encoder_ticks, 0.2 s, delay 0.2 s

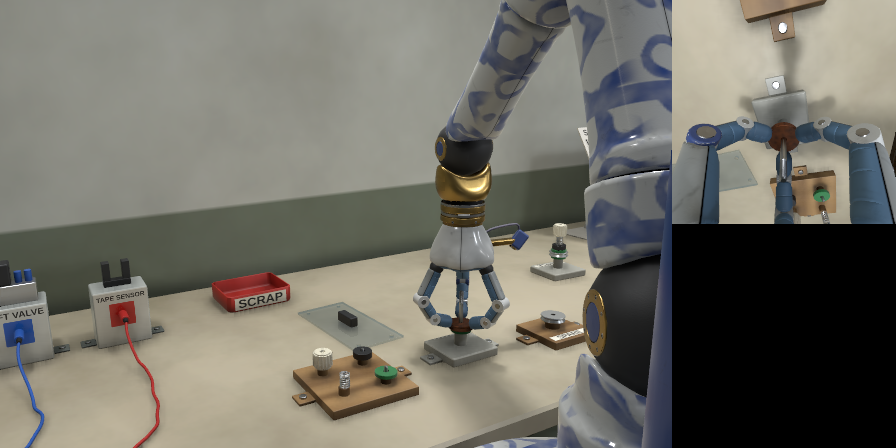R joints 32 22 16 116 -9 43 -149, 442 -124 44, 0 -1 -100, -76 65 0, 29, tips 0 -23 132, 20 11 132, -19 11 132. Torso joints 499. Base. Camera -187 387 379, 87 -44 -23, -45 -89 -3
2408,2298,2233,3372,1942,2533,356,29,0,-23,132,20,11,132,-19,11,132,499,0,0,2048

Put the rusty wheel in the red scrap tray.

2412,2284,2238,3367,1949,2552,350,14,0,-17,129,12,7,128,-12,6,127,499,0,0,2048
